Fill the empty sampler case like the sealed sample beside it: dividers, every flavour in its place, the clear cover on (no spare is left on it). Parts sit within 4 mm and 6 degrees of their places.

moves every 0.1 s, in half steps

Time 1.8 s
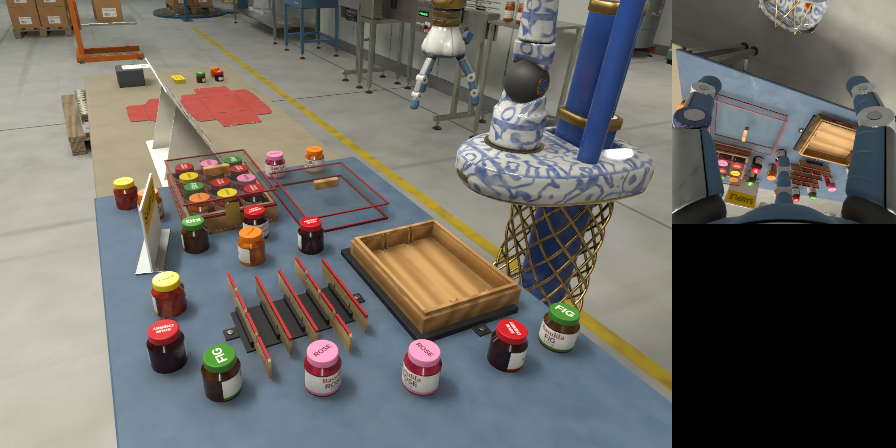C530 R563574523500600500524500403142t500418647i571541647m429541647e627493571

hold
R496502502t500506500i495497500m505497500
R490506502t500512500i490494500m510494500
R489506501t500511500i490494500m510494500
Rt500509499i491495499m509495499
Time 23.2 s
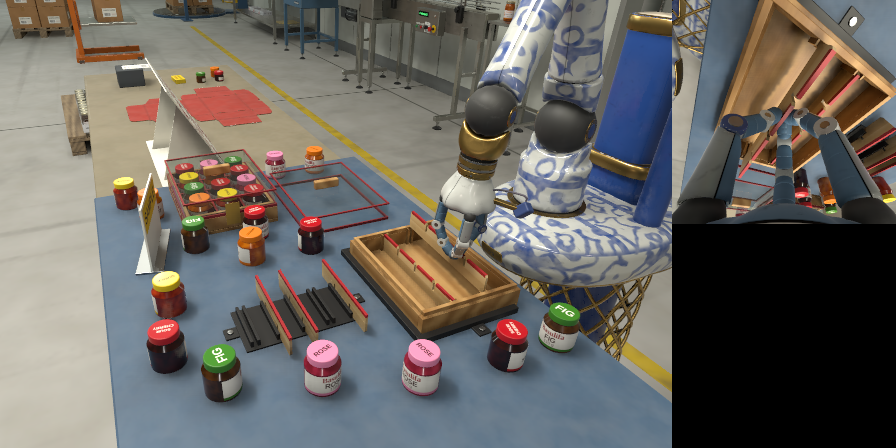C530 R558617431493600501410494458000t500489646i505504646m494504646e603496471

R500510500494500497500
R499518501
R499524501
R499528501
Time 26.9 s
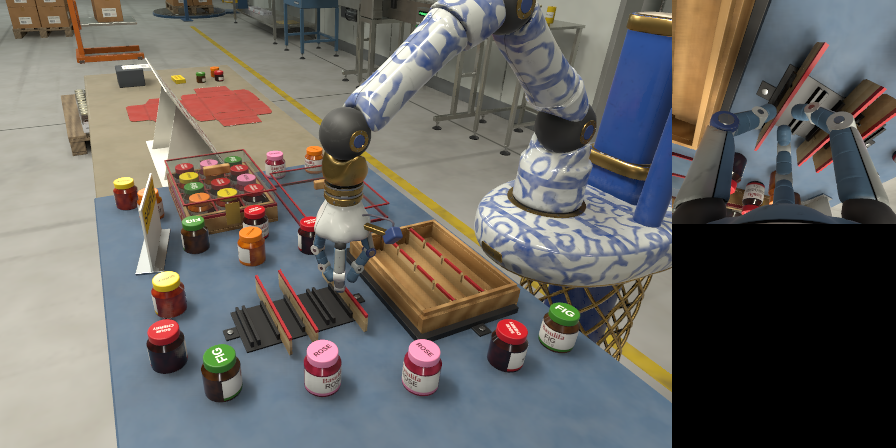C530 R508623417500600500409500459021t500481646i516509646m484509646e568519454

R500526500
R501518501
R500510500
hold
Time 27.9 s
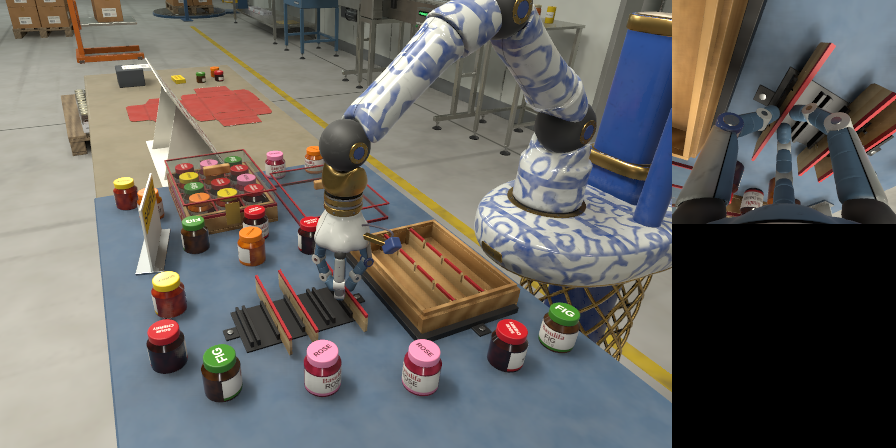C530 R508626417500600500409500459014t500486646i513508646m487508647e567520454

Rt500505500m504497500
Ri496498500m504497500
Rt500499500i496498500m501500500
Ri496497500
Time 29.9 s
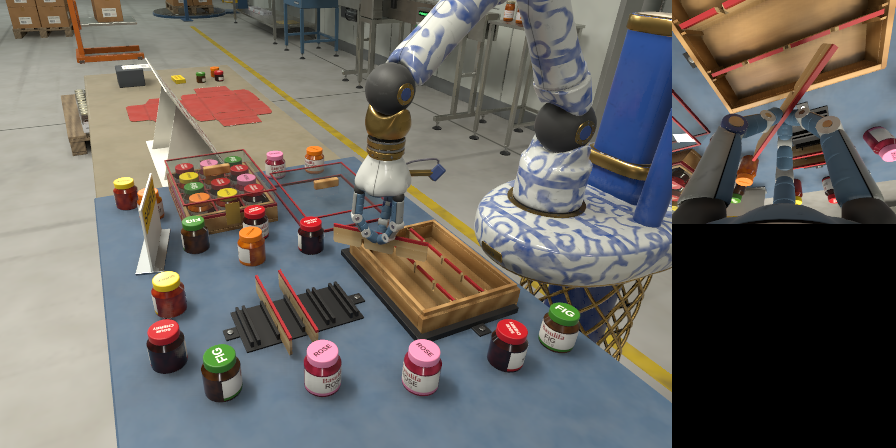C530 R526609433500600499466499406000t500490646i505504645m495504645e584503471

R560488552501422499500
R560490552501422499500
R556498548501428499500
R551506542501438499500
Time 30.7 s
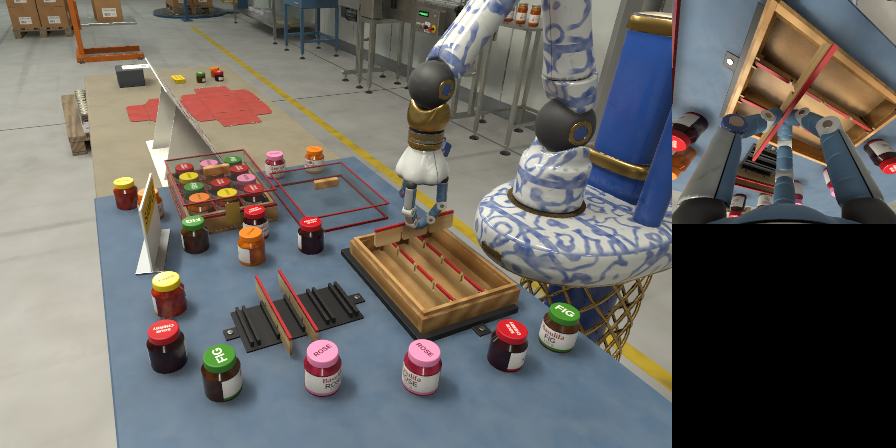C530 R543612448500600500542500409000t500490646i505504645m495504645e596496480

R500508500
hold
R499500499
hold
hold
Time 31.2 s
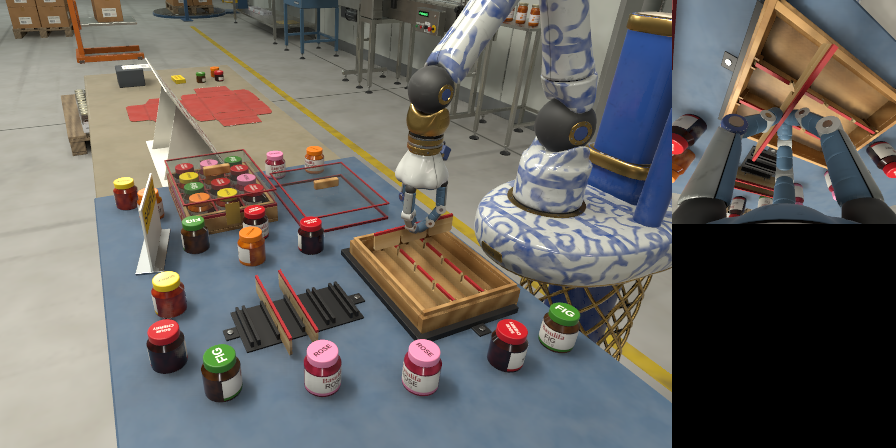C530 R543614448500600500541500409000t500490646i505504645m495504645e595497479

R499510501500502503500
R499522501500502506500
R500530500
R501532501
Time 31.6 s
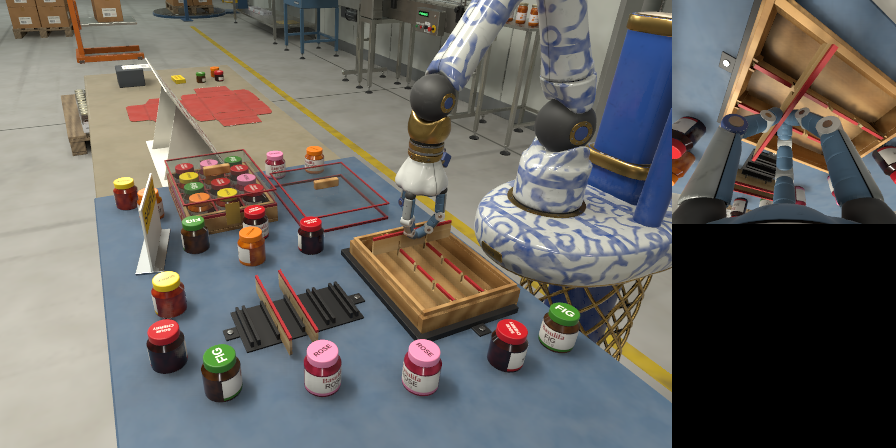C530 R543618448498600500540501409000t500490646i505504645m495504645e593497478

R501534501
R500534500
R500524500
R500514500
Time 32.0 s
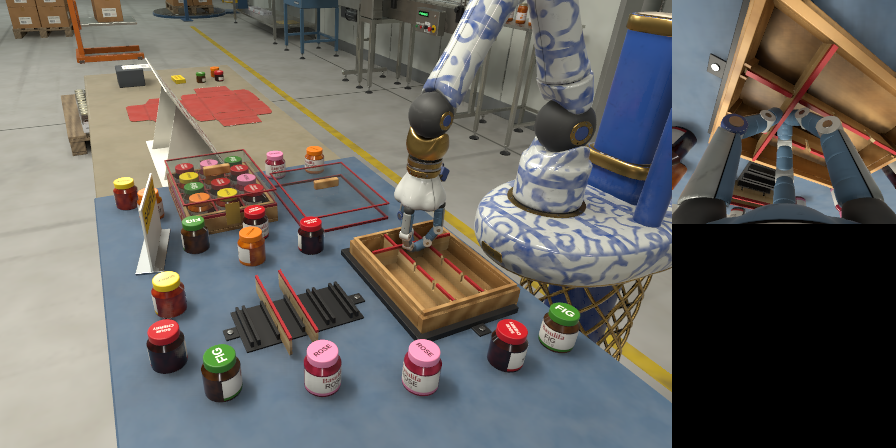C530 R543624448498600500540501409000t500490646i505504645m495504645e588500477

R500506500
hold
hold
R500484500
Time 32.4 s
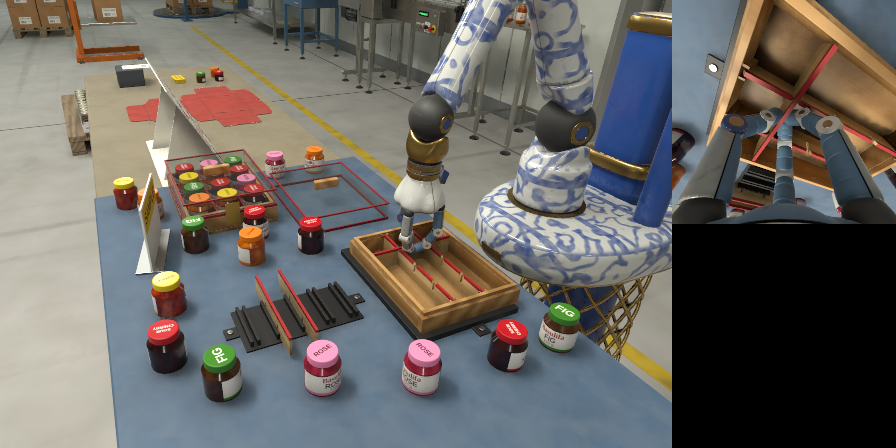C530 R543625448498600500540501409000t500490646i505504645m495504645e588500477

R500468500
R500460500
R501460501
R501464501
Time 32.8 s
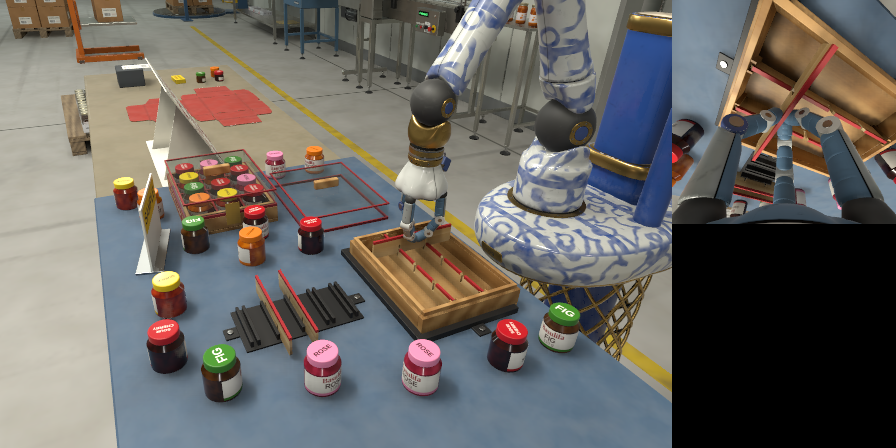C530 R543619448497600500540501408000t500490646i505504645m495504645e594497479

R503470503
R504482504
R504492504
R503496503
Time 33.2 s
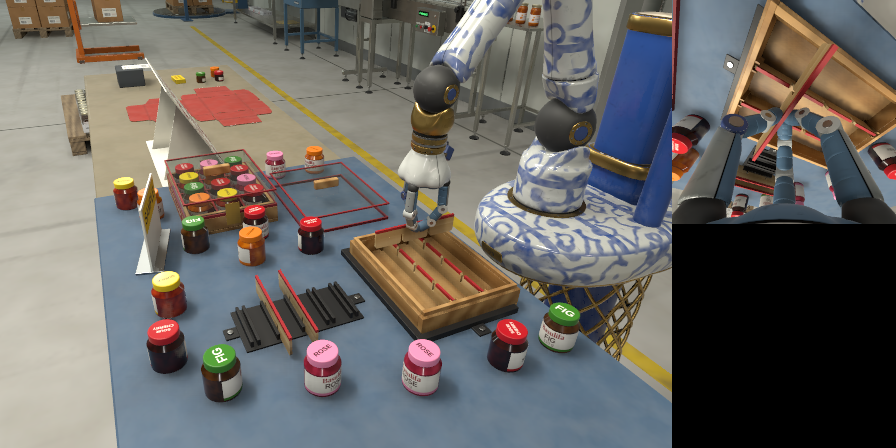C530 R544613449497600500540501409000t500490646i505504645m495504645e597496480

hold
hold
hold
R501510501500500503500
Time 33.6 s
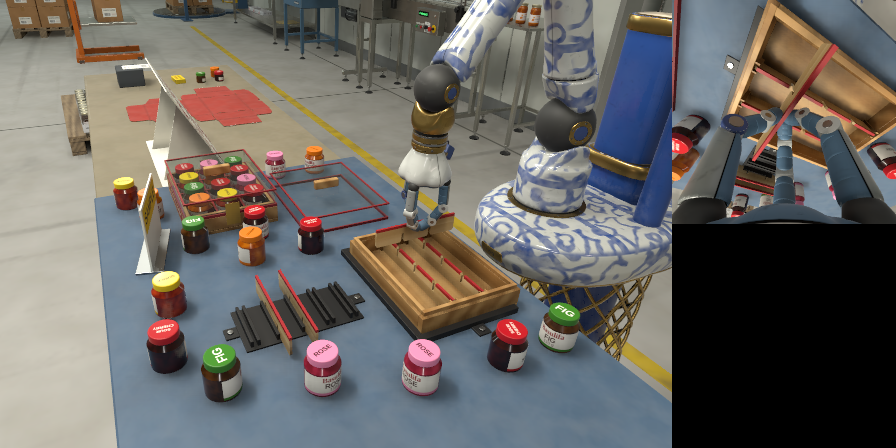C530 R544613449497600500540501409000t500490646i505504645m495504645e598496480

R503522503499500504500
R503530500
R500532500
R500532500
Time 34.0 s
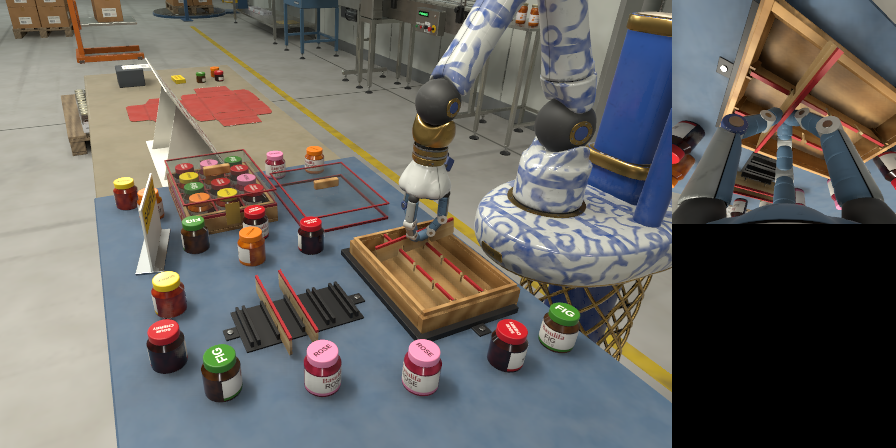C530 R544620449496600500540501408000t500490646i505504644m495504645e594497479

R501532501
R501526501
R500516500
R501508501
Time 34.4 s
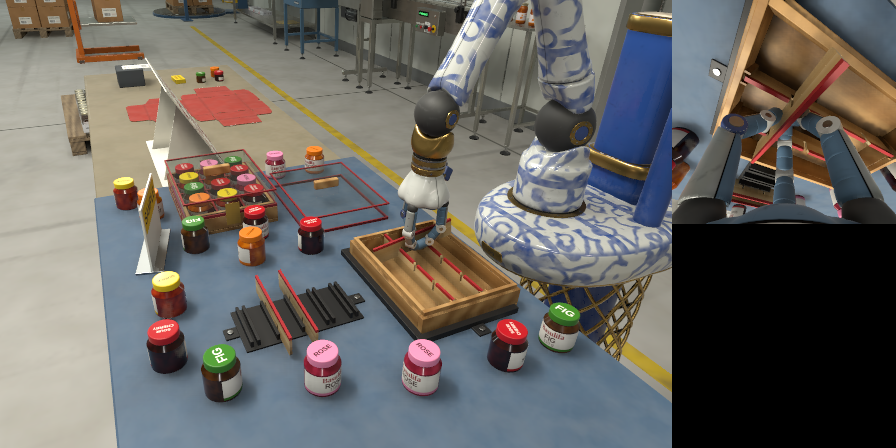C530 R544624449496600500540501409000t500490646i505504644m495504645e591499478

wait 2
R500502500
hold
R500500500
R500486500500500503500
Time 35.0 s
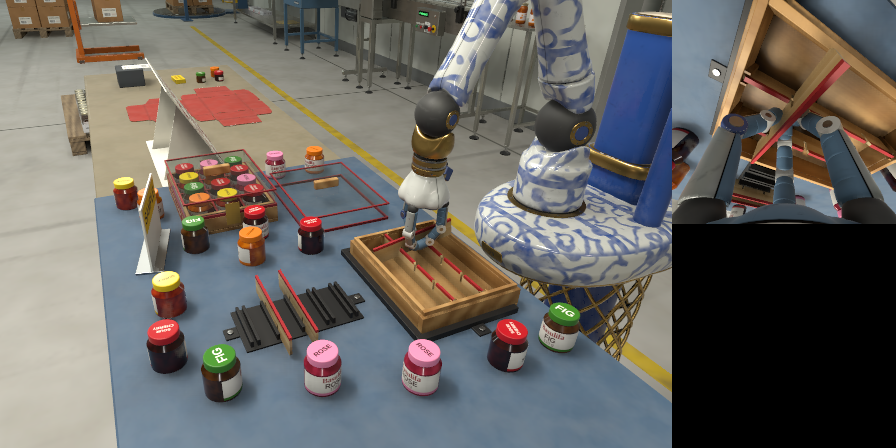C530 R544624449496600500540501409000t500490646i505504644m495504645e591499478

R500472497498500509500
R500474497492500517500
R498486496491500524500
R498494496492500520500
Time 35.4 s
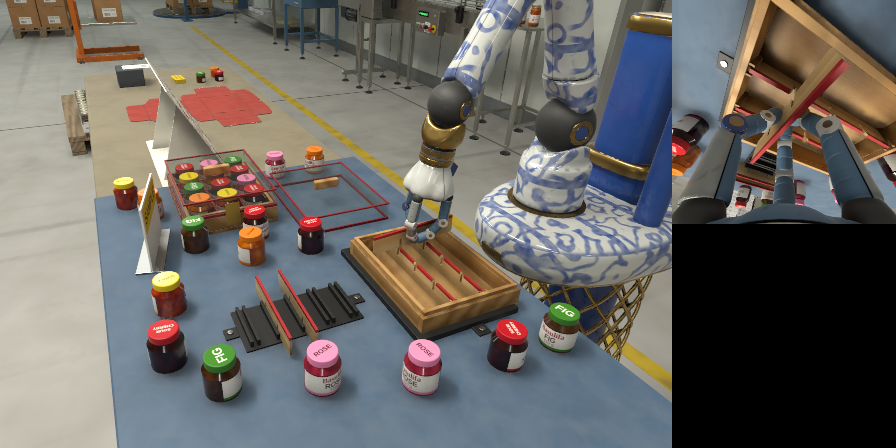C530 R544620449484599496540502408000t500490646i505504644m495504645e599496479

R500496497495502512500
R500498500497502506500
hold
hold
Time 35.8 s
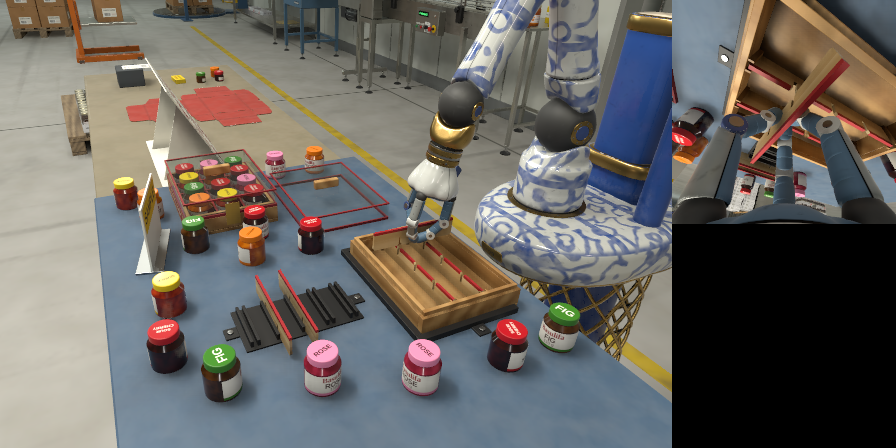C530 R544619448478597493539502408000t500490646i505504644m495504645e601495479

R500508503
R502520504500498500500
R501528501
R501530501
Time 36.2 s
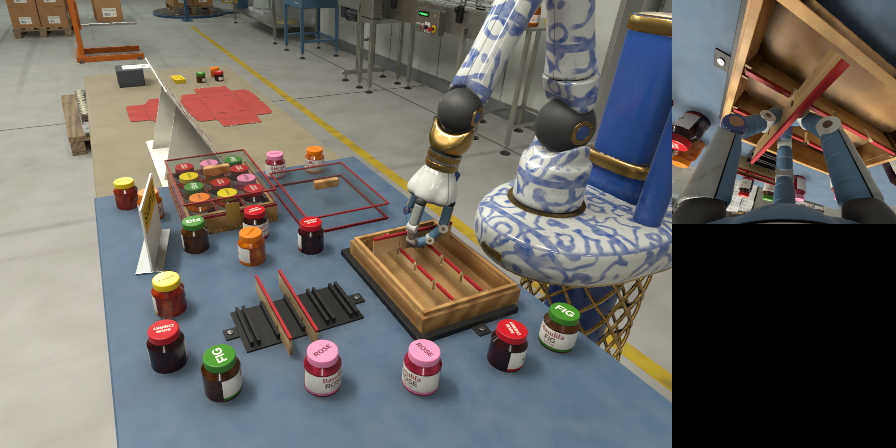C530 R544622449478597493540502408000t500490646i505504644m495504645e598496478

R501532501
R501532501
R499534501i484488486
R500528503i488489488m525488482
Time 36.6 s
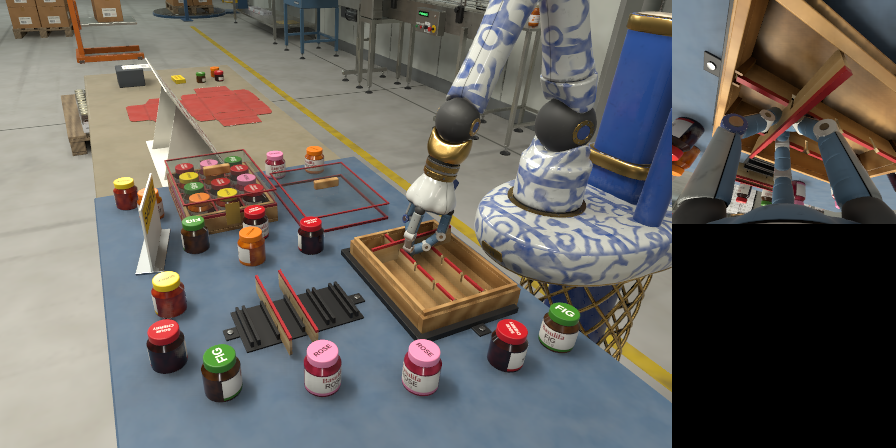C530 R544626448479598493540502408002t500489646i497503641m489503646e594497477

R502524504i489489489
hold
hold
R500512503t500510495i495494495m514494492
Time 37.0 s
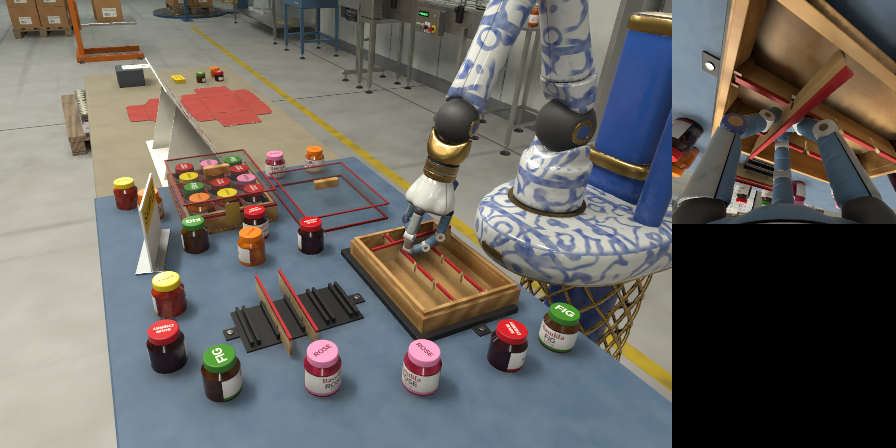C530 R544627448479598492540501408002t500489646i497503641m489503646e594497477

R500502500t500501500i501500500m501500500
R500498500t500499500i501501500m499500500
R500496500t500498500i502501500m499501500
R499492501504500496500t500498499m499501499
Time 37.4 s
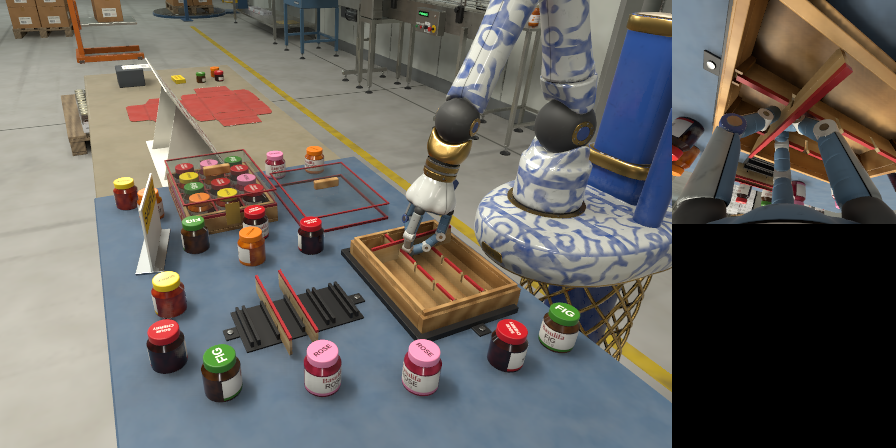C530 R544626448479598493540502408005t500487647i498504642m487504647e595497477

R497486500506500487500t500498499i503501500m498501499
R494484500506498481500t500494499i512505502m497503499
R494486500506498476500t500495500i513505503m497504500
R496492499506500478500i513504504m498504500
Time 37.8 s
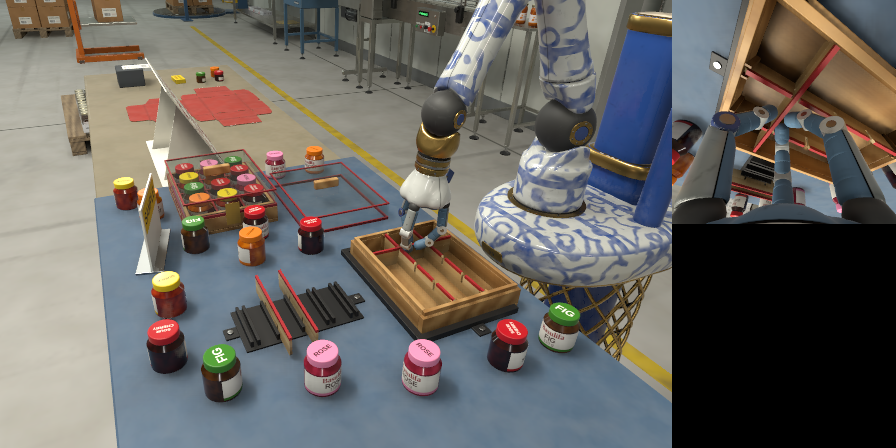C530 R543623448492600498541501409015t500482646i507508643m484507646e592498478

R496494499505500483500i508502503
Ri505501502m500501500
hold
hold
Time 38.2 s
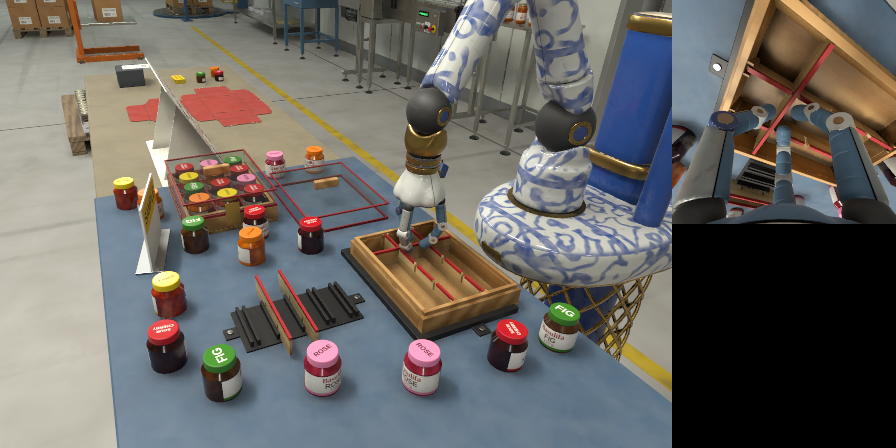C530 R543622448500600500541500409022t500481646i515510646m483509646e589499478

R500498500i501500500
hold
R500494500i501500500
R500490500
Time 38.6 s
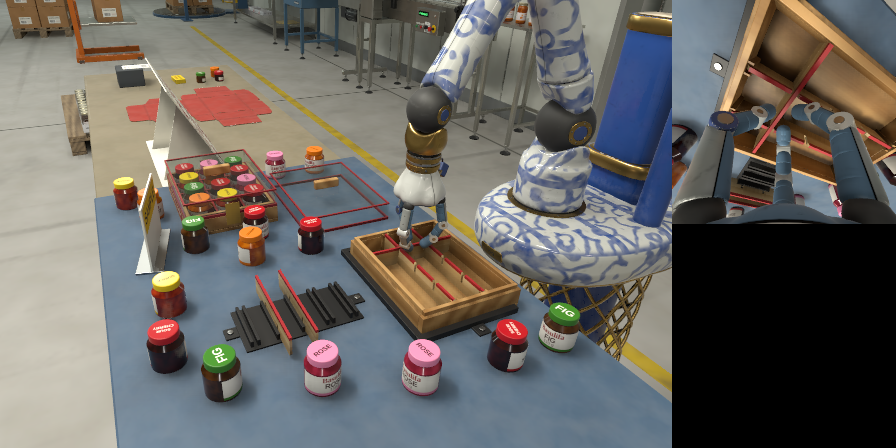C530 R543622448500600500541500409022t500481646i516510646m483509646e589499478

R500480500
R500474500
R500478500
R500486500
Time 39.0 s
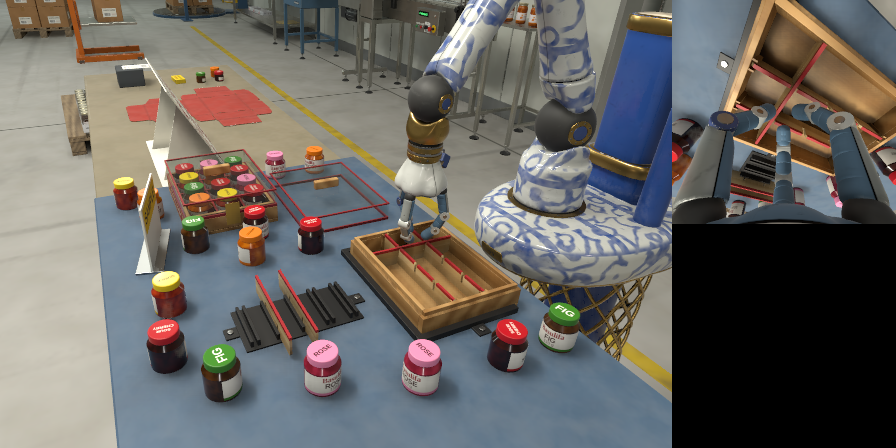C530 R543617448499600500541500409022t500481646i516510646m483509646e593498479

R500494500
R500498500
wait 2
B500501500
B501508500
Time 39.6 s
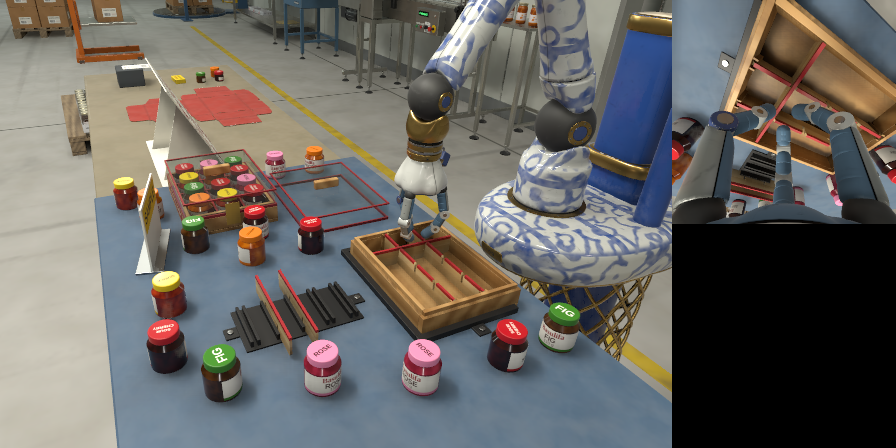C530 R543617448500600500541500409022t500481646i516510646m483509646e593497479

B502520500
B503532500
B503539500
B503540499
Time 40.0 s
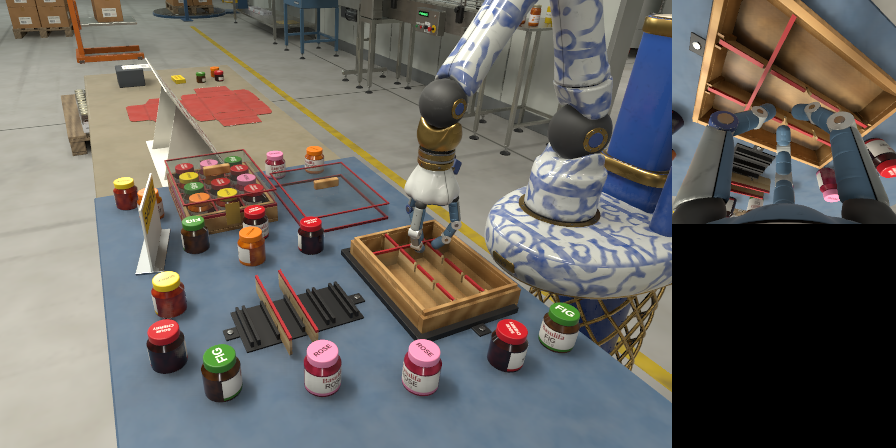C530 R547617437500600500541500409022t500481646i516510646m483509646e597497468

B503533499
B502523500
hold
hold
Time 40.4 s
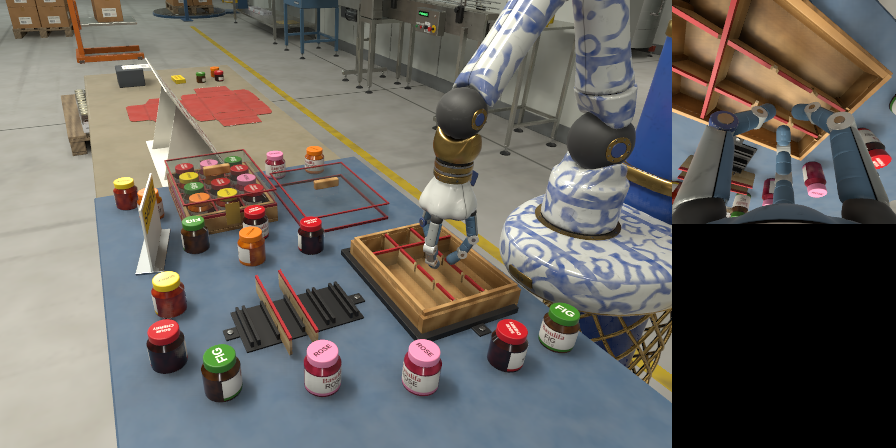C530 R551617427500600500541500409022t500481646i516510646m483509646e601497458

hold
hold
hold
hold
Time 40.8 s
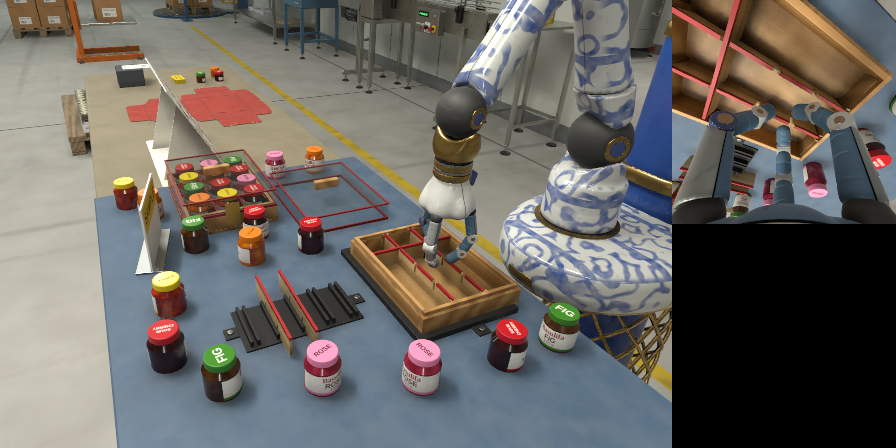C530 R551617427500600500541500409022t500481646i516510646m483509646e601497459

R497498500500502500500
R481492494500514500500
R460486488500528500500
R430484479500550500500
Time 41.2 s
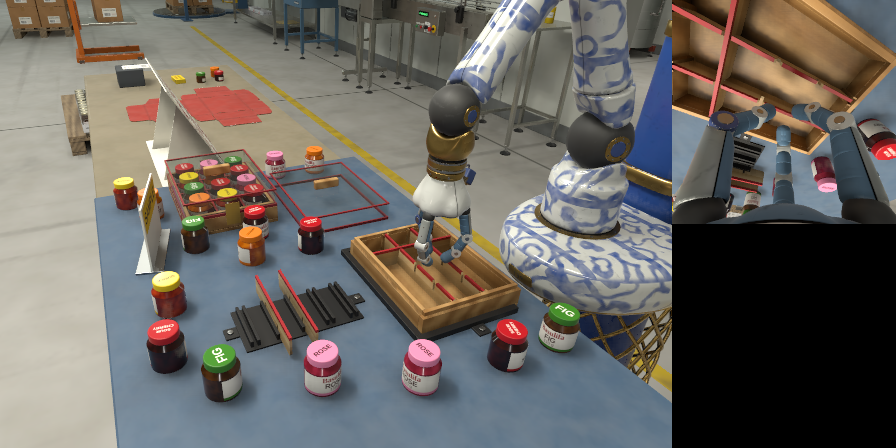C530 R546615426500600500531500405022t500481646i516510646m483509646e598498458

R407486472500568500500
R391490468500578500500
R387492467500582503500
R387494467500584503500
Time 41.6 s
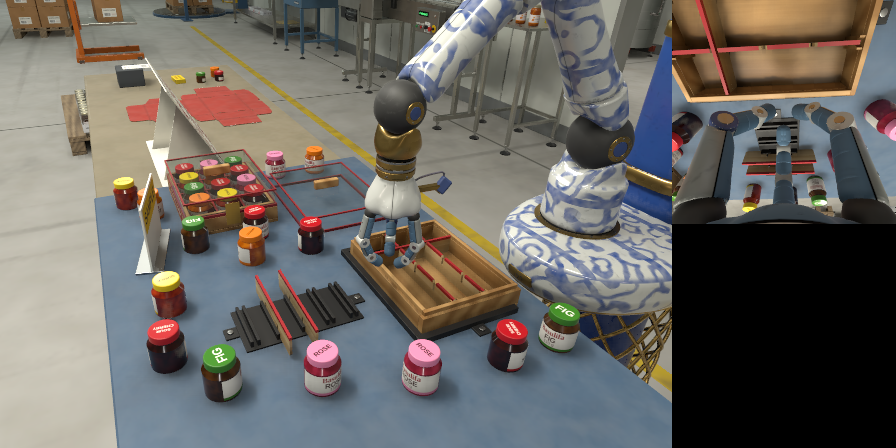C530 R525612419501600500477500403022t500481646i516510646m483509646e585506452

R387494467500582503500
R387496467500582503500
R387498467500582503500
R398502469499576504500
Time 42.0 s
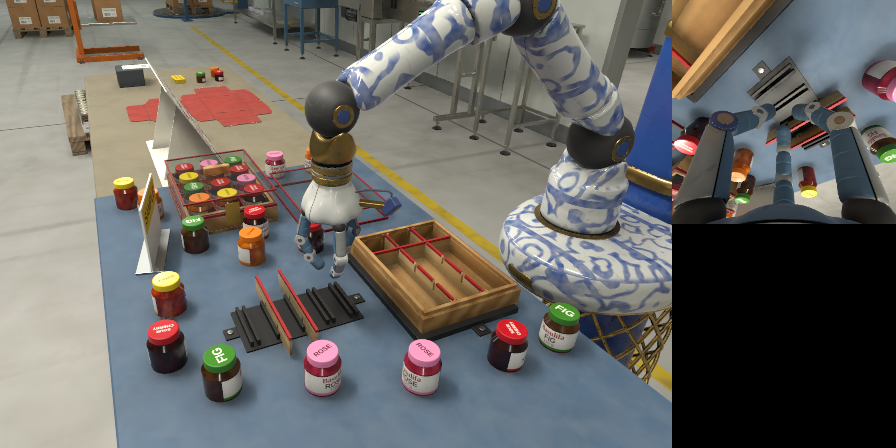C530 R501611412501600500425501434022t500481646i516510646m483509646e570520443

R415510474499562504500
R448524485500536503500
R480536495499514501500
R497528500
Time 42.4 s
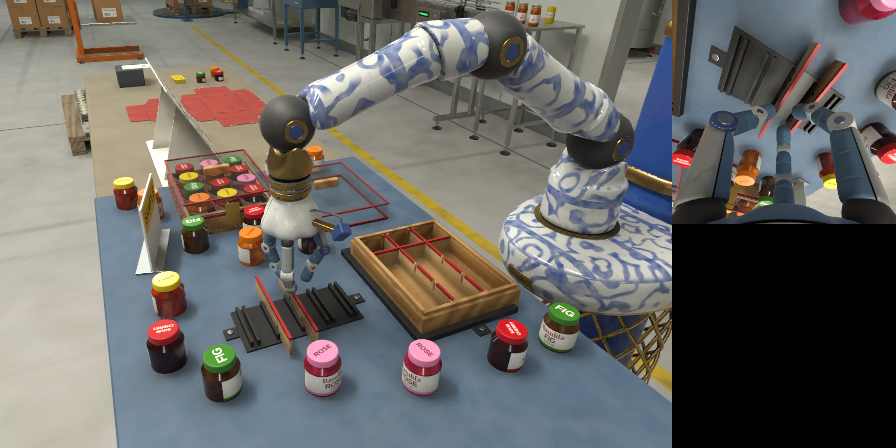C530 R489616408501600500409501459022t500481646i516510646m483509646e562532438

R501516501
hold
hold
hold
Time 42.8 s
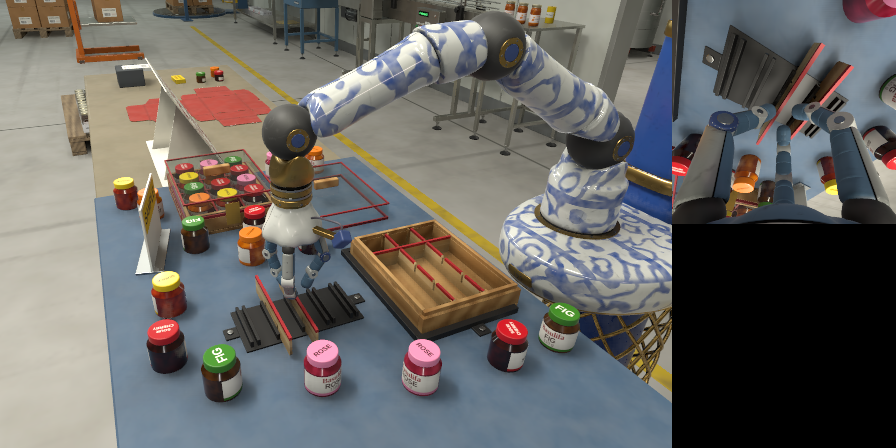C530 R489618409500600500409500459022t500481646i516510646m483509646e561532438

R500500500
R500502500
R500514500
R500528500
R499532499
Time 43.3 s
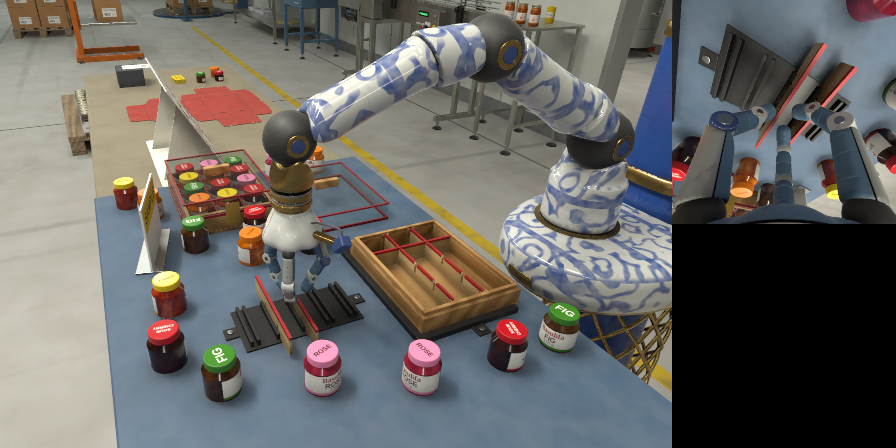C530 R489621409500600500409500459022t500481646i516510646m483509646e561534438

R499528499
R500518500
R500510500
hold
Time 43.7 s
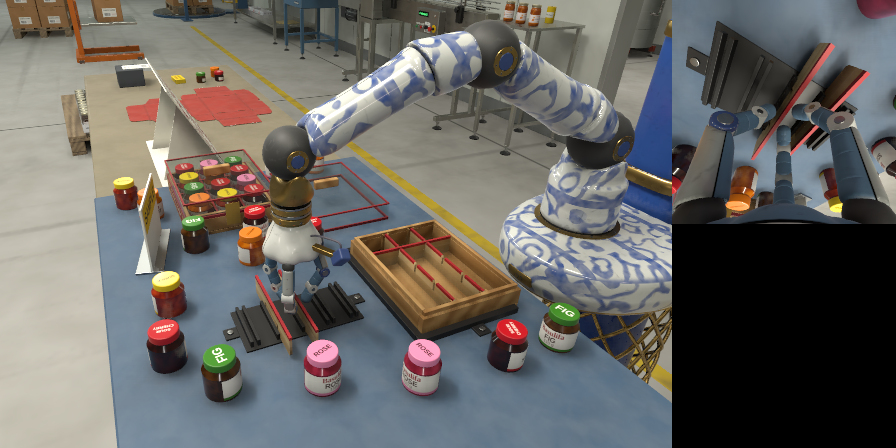C530 R489626408500600500409500459022t500481646i516510646m483509646e560535437

R500500500
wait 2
Rt500505500i496498500m504498500
hold
Ri496498500m504498500
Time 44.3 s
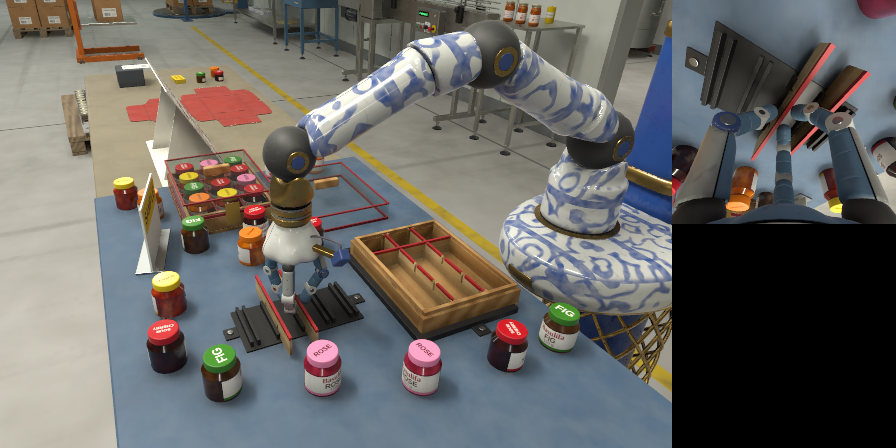C530 R489626408500600500409500459019t500483646i515509646m484508647e560535437

Rt500505500i496497500m505498500
Rt500505500i496497500m504498500
Ri496497500m505498500
Rt500499500i496497500m505497500
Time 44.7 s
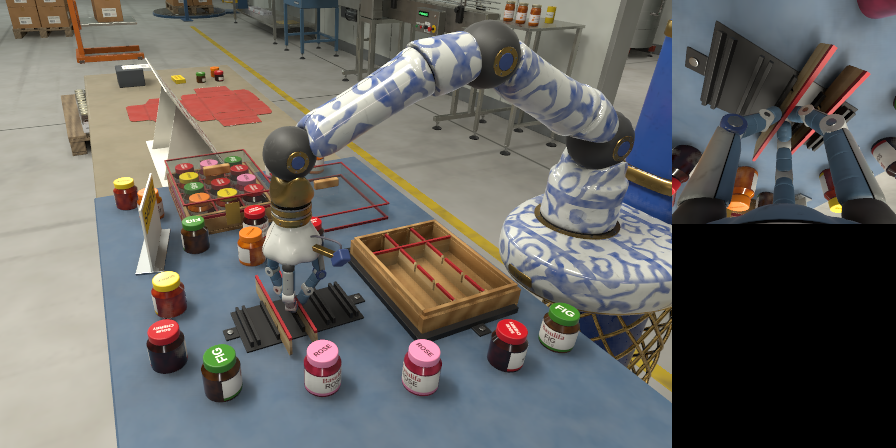C530 R489626408500600500409500459008t500488647i510506647m490506647e560535437

Rt500499500i495497500m500499500
Ri495497500
Rt500502499i498499499m502498499
Rt500509496i491494494m511493494
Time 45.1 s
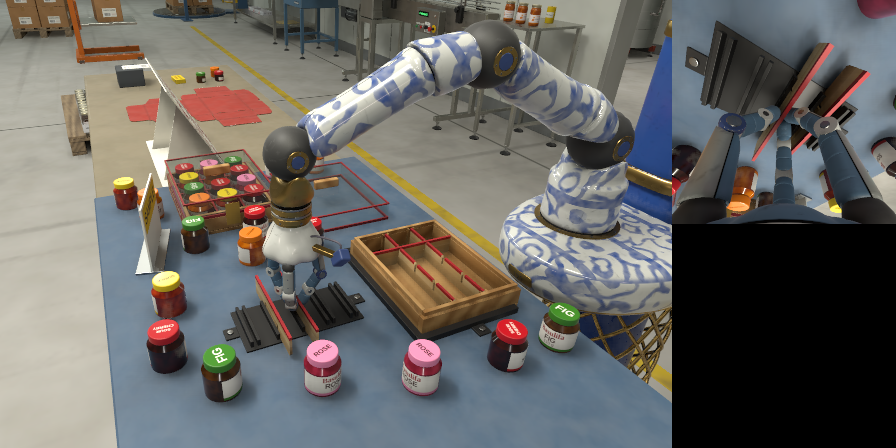C530 R489626408500600500409500459005t500487647i506504647m491505647e560535437

Rt500516491i484489487m520489487
Rt500520488i478486482m524486482
Rt500519489
R501486501
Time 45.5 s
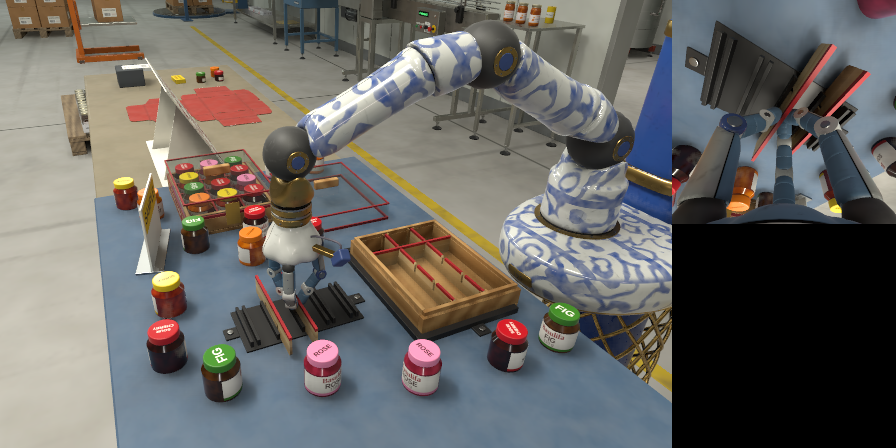C530 R489626408500600500409500459000t500489646i505503646m495503645e560535437

R503466500500502500500
R523454505500516500500
R554456512500538500500
R586460519500558500500
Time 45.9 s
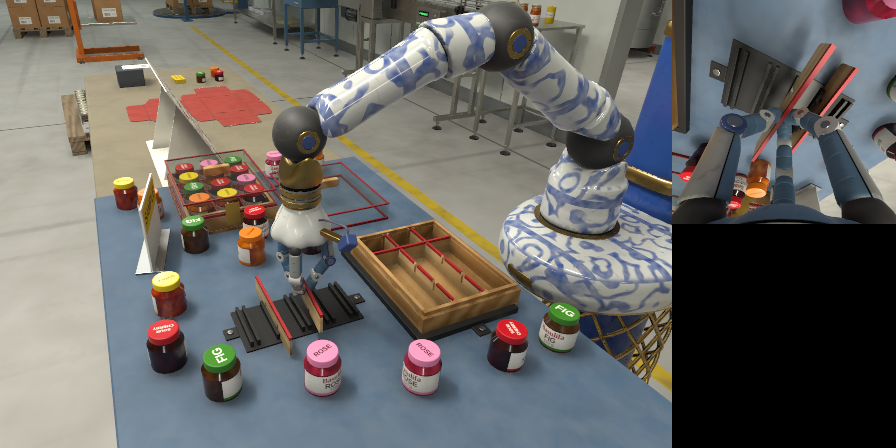C530 R494618409499600500404499472000t500489646i505503646m495503645e566527438

R603468521500570500500
R610474525501576499500
R613476525501578499500
R614478526500578497500
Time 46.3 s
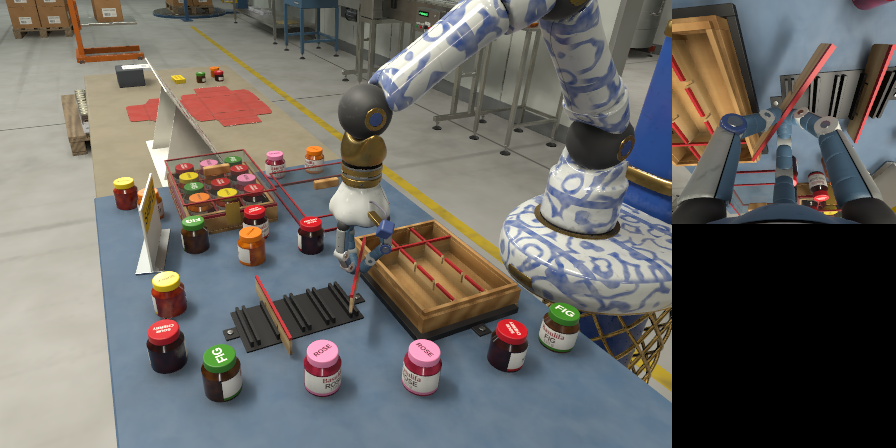C530 R514613414499600500402499518000t500489646i505503646m495503645e584510440

R614480523499578499500
R614482523501580499500
R614484523501580499500
R604490522500572497500
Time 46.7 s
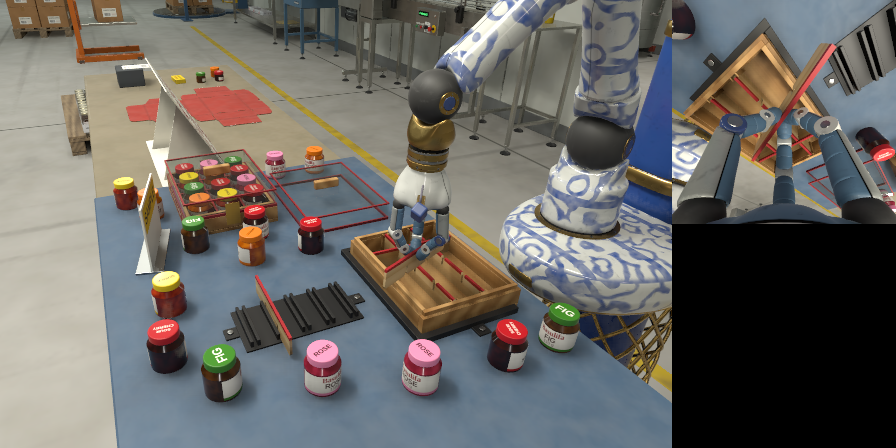C530 R541608420498600500433499574000t500489646i505503646m495503645e603499446

R589498519500562497500
R561512513500544497500
R527528506501520499500
R506530503
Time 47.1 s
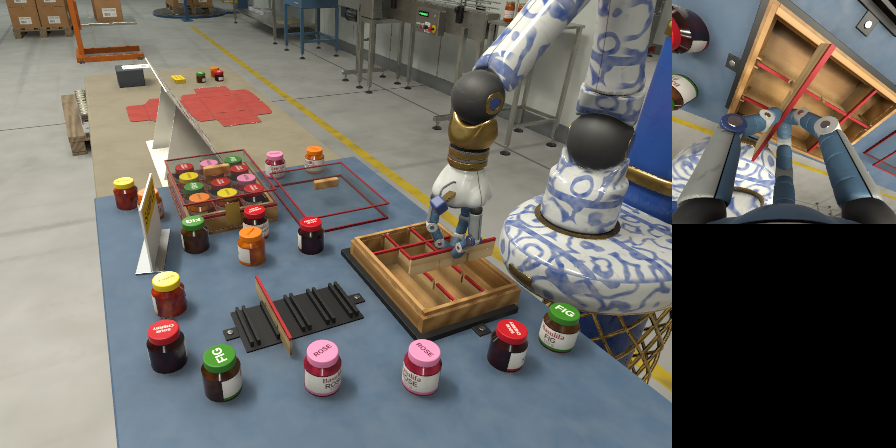C530 R554611423499600499460500592000t500489646i505503646m495503645e611496451

R500522500
R500510500
hold
hold
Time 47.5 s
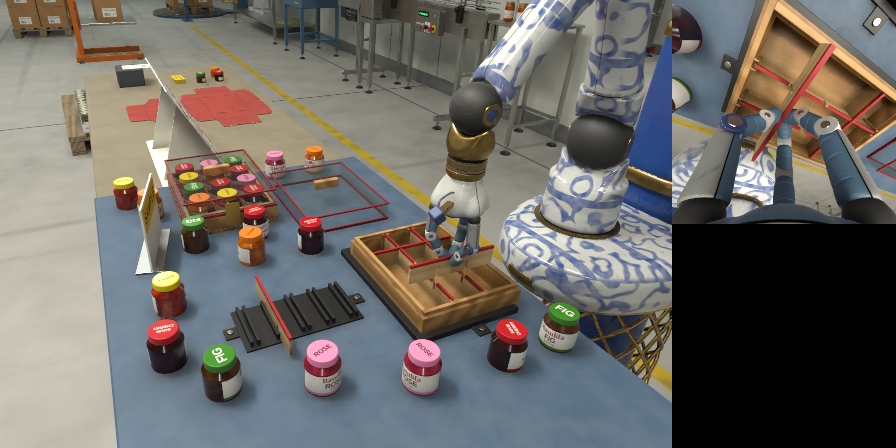C530 R554614423499600500459500591000t500489646i505503646m495503645e609496449

hold
R500510500500500497500
R499524501498500496500
R499530501
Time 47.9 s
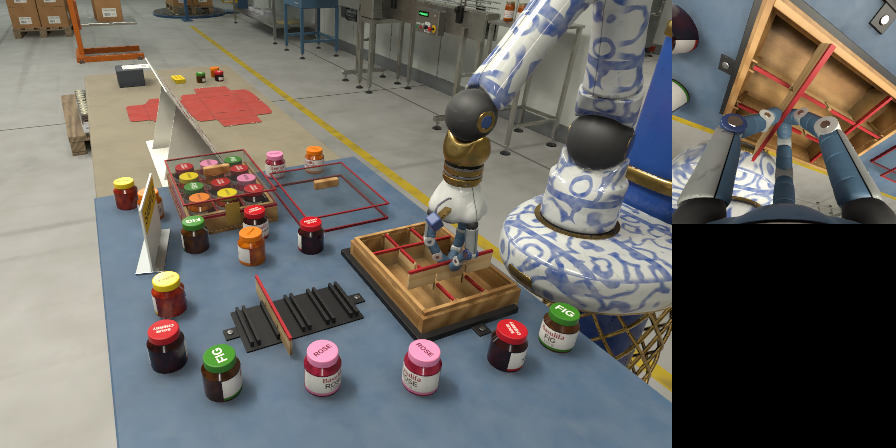C530 R554617423501600499460501591000t500489646i505503646m495503645e607497448

R500532500
R500534500
R500532500
R500524500
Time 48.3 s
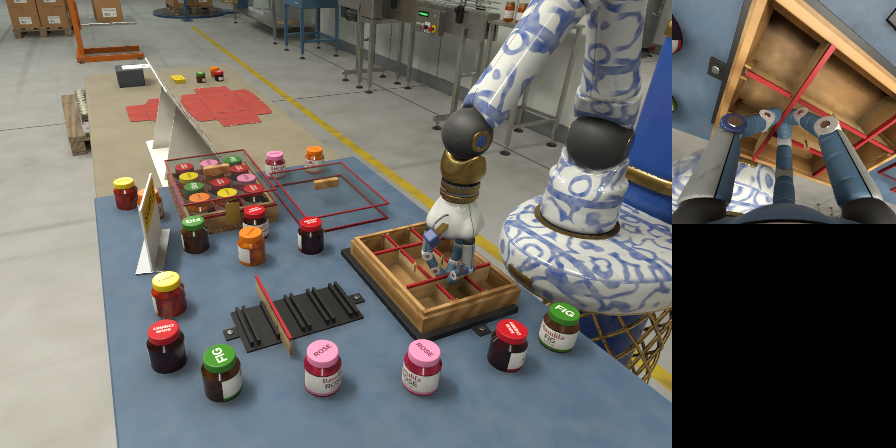C530 R554623423502600499459501591000t500489646i505503646m495503645e603499444

R500514500
R500506500
hold
hold
hold
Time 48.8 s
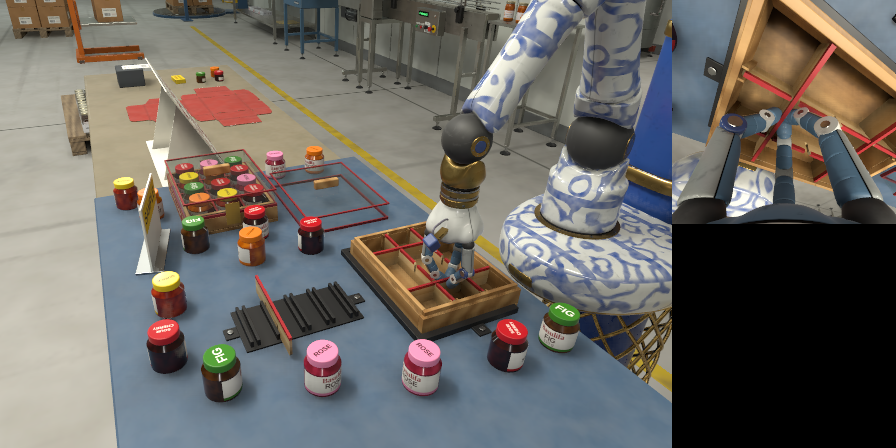C530 R554625423501600499459501591000t500489646i505503646m495503645e602500443

R500498500t500510495i489493492m512493492
R500496500t500499500i499500500m501500500
R500492500i501500500m499500500
R499488499t500499500i501501500m499501500
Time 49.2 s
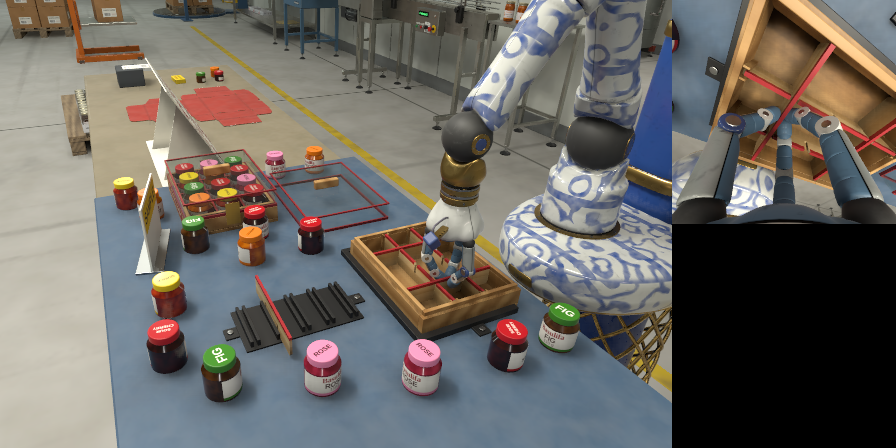C530 R554625423501600499459501591003t500487647i507504647m494504646e602500443

R491472498500496500500t500499499i501501499m498501499
R477458495500486500500t500498499i502501499m498501499
R441460487500466500500t500492500i508504500m492504500
R408472479501446501500i508504501
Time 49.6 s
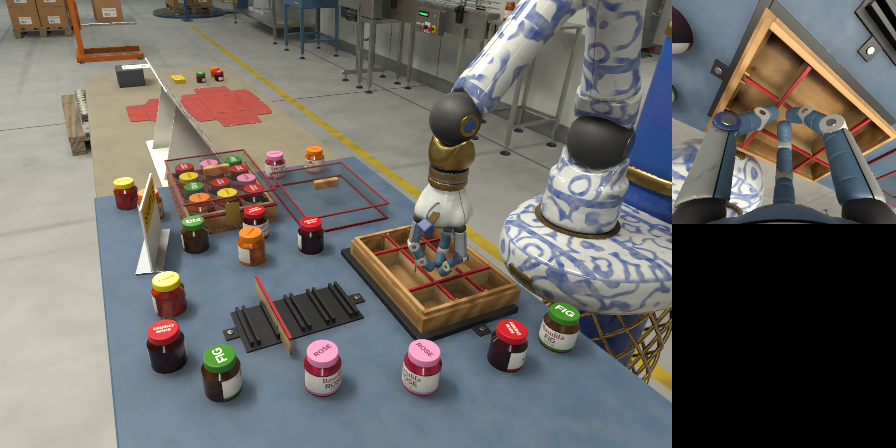C530 R546617421501600499444501583013t500482646i511507646m489507646e602499445

R387482473501432501500t500497501i507504501
R383484471501428501500m496502501
R381488473499428501500
R381492473499428501500i501500500
